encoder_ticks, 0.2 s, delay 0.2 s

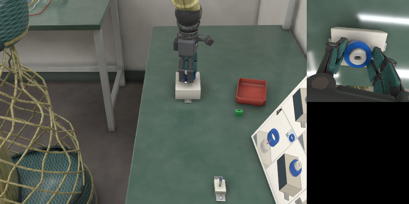R joints 117 32 18 107 -76 -32 -93, 675 -314 76, 1 0 -100, -58 -81 0, 54. Torso joints 789. Base. Camera 220 -1298 764, 25 76 -60, 94 -34 -4
3385,2418,2250,3271,1188,1688,991,54,789,0,0,2048

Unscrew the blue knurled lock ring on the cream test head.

3368,2446,2287,3265,1161,1646,673,43,789,0,0,2048
